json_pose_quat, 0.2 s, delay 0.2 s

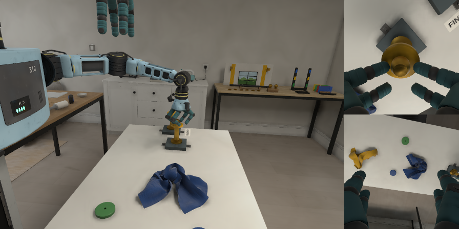R 396 -112 502, 0 0 -100, 0 100 0, 112, tips 19 -66 131, 19 66 131, -19 66 131, -19 -66 131. L 589 317 112, -1 0 -100, 82 58 -1, 31, tips 19 23 109, 19 -24 110, -19 -23 109, -19 23 109. Base. Camera 471 -587 475, 8 94 -32, 100 -8 3
{"right": {"position": [0.396, -0.112, 0.502], "rotation": [0.001, 0.000, -1.000, 0.001], "gripper": 0.112, "thumb": [0.019, -0.066, 0.131], "index": [0.019, 0.066, 0.131], "middle": [-0.019, 0.066, 0.131], "ring": [-0.019, -0.066, 0.131]}, "left": {"position": [0.589, 0.317, 0.112], "rotation": [0.005, -0.461, -0.888, 0.001], "gripper": 0.031, "thumb": [0.019, 0.023, 0.109], "index": [0.019, -0.024, 0.110], "middle": [-0.019, -0.023, 0.109], "ring": [-0.019, 0.023, 0.109]}, "base": [0.000, 0.000, 0.000]}

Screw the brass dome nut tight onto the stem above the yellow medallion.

{"left": {"position": [0.597, 0.336, 0.112], "rotation": [0.003, 0.083, -0.997, 0.000], "index": [0.019, -0.023, 0.109], "middle": [-0.019, -0.022, 0.109], "ring": [-0.019, 0.022, 0.109]}}
